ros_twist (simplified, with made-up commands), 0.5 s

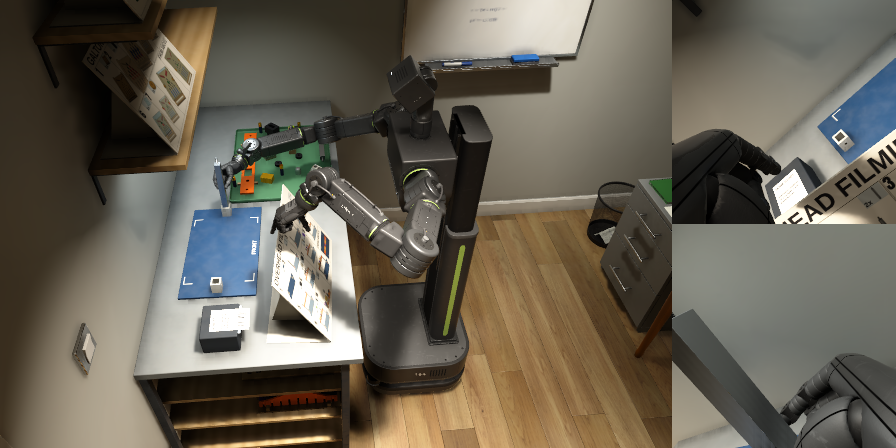R 713 -134 139, 5 97 -22, 100 -5 -1, 7, tips 13 26 104, 13 52 105, 6 38 53, -9 36 47, -18 35 43. L 468 301 324, 0 0 -100, -100 0 0, 60, tips 13 11 103, 13 -88 104, 5 -37 62, -9 -34 55, -18 -33 51. Base. Camera 410 1396 1386, -5 -72 -69, -100 8 -2

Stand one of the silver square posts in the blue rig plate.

right_twist: {linear: {x: 0.000, y: -0.001, z: -0.012}, angular: {x: 0.00, y: 0.00, z: 0.00}}
right_gripper: {position: 0.000}
right_thumb: {thumb_x: 0.000, thumb_y: 0.000, thumb_z: 0.000}
right_index: {index_x: 0.000, index_y: 0.000, index_z: 0.000}
right_middle: {middle_x: 0.000, middle_y: 0.000, middle_z: 0.000}
right_ring: {ring_x: 0.000, ring_y: 0.000, ring_z: 0.000}
right_little: {little_x: 0.000, little_y: 0.000, little_z: 0.000}
left_twist: {linear: {x: 0.000, y: 0.000, z: 0.000}, angular: {x: 0.00, y: 0.00, z: 0.00}}
left_gripper: {position: 0.060}
left_thumb: {thumb_x: 0.000, thumb_y: 0.000, thumb_z: 0.000}
left_index: {index_x: 0.000, index_y: 0.000, index_z: 0.000}
left_middle: {middle_x: 0.000, middle_y: 0.000, middle_z: 0.000}
left_ring: {ring_x: 0.000, ring_y: 0.000, ring_z: 0.000}
left_little: {little_x: 0.000, little_y: 0.000, little_z: 0.000}
cmd_vel: {linear: {x: 0.000, y: 0.000}, angular: {z: 0.000}}
